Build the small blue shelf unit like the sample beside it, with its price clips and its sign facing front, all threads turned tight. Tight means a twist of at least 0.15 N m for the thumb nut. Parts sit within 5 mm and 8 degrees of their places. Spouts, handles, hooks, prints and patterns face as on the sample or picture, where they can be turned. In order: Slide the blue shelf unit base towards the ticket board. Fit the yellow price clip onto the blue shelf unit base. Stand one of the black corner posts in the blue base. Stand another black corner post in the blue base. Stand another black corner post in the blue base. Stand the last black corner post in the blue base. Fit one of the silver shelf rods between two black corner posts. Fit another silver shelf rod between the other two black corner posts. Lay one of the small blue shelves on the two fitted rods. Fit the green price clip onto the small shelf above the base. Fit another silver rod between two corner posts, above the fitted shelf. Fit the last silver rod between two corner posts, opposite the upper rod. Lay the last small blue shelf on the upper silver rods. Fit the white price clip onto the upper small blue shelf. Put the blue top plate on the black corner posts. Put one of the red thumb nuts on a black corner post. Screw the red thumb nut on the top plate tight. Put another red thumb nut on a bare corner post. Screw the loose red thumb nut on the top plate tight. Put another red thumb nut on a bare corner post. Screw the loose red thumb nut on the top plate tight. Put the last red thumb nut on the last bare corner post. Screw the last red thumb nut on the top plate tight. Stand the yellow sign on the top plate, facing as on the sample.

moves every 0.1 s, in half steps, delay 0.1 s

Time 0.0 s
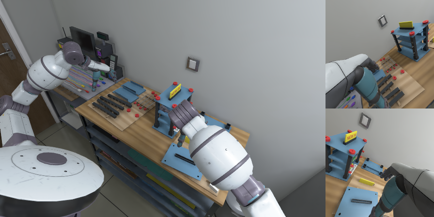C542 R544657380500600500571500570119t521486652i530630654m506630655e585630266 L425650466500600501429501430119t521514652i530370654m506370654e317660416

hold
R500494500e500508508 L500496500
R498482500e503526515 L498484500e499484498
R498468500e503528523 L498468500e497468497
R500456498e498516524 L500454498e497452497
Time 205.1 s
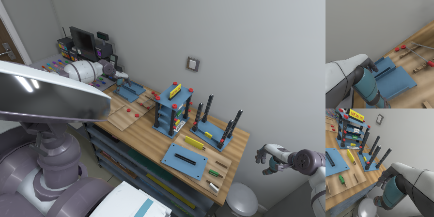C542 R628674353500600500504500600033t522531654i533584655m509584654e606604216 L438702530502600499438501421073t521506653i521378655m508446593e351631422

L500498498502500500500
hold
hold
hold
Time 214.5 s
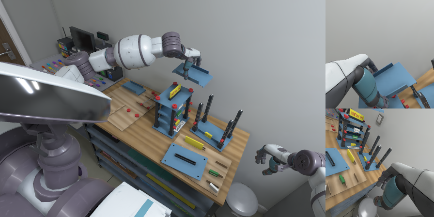C542 R628674353500600500504500600033t522531654i533584655m509584654e606605217 L553618460520596520436528429059t521496653i521388655m509445579e414607438

L591528446505502495500e581514487
L588540449507502496500e578522484
L586552451505502495500e575528481
L582558452505500495500e571530478
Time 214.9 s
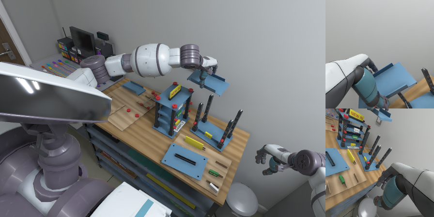C542 R628674353500600500504500600033t522531654i533584655m509584654e606604217 L573623449523595523436533430059t521496653i521388655m509445579e433609435

L577564453505500495500e568536475
L572566456505500495500e562538474
L555564466503502495500e546536478
L536558478503502497500e528532484
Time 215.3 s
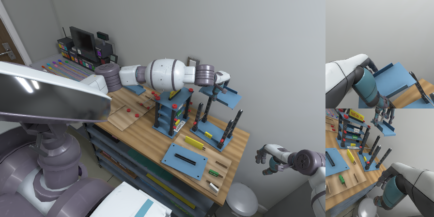C542 R628674353500600500504500600033t522531654i533584655m509584654e606604217 L590637439525593526437537431059t521496653i521388655m509445579e448616430

L517536490e514520493
hold
hold
hold
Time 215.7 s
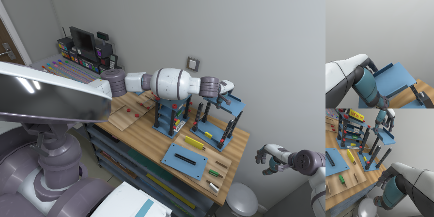C542 R628674353500600500504500600033t522531654i533584655m509584654e606605216 L596645437527592527437538432059t521496653i521388655m509445579e452621428

hold
hold
hold
hold
